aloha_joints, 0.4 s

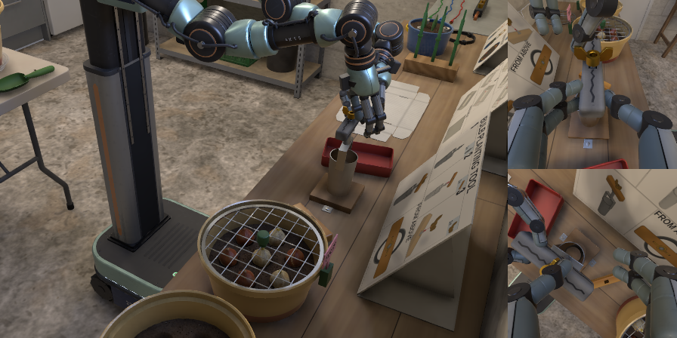R joints 57 -11 52 3 -98 53, 701 -94 250, 17 18 -97, 72 -69 0, 47, tips 0 -33 145, 12 32 147, -12 32 147. L joints 49 -5 42 57 -86 4, 656 -12 218, 2 -87 -50, -100 -3 0, 20, tips 0 19 145, 12 -19 146, -12 -18 146. Torso joints 797. Base. Camera 938 -1039 804, -38 71 -59, 87 50 4
[0.855, -0.081, 0.740, 0.990, -1.507, 0.061, 0.16, 0.000, 0.019, 0.145, 0.012, -0.019, 0.146, -0.012, -0.018, 0.146, 0.999, -0.190, 0.907, 0.052, -1.707, 0.928, 0.38, 0.000, -0.033, 0.145, 0.012, 0.032, 0.147, -0.012, 0.032, 0.147, 0.797, 0.000, 0.000, 0.000]

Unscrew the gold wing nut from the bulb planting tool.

[0.856, -0.083, 0.737, 0.991, -1.509, 0.058, 0.04, 0.000, -0.003, 0.135, 0.012, -0.001, 0.140, -0.012, -0.002, 0.140, 0.923, -0.265, 1.037, -0.014, -1.758, 0.959, 0.37, 0.000, -0.032, 0.145, 0.012, 0.032, 0.147, -0.012, 0.032, 0.147, 0.797, 0.000, 0.000, 0.000]
